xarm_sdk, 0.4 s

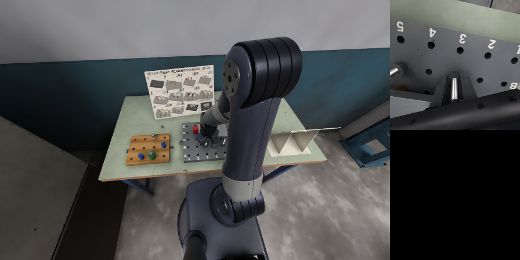R 360 56 47, 0 0 -100, -46 89 0, 23. Base. Head -5 55. Camera 13 147 695, 57 -5 -82, -8 -100 0
arm.set_servo_cartesian([359.6, 55.8, 46.9, 179.9, 0.2, -152.5])
arm.set_gripper_position(176)
base.move(0.0, 0.0, 0.0)
head.move(-4.8, 55.0)

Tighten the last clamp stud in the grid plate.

arm.set_servo_cartesian([359.9, 56.3, 47.6, 179.9, 0.1, -152.6])
arm.set_gripper_position(292)
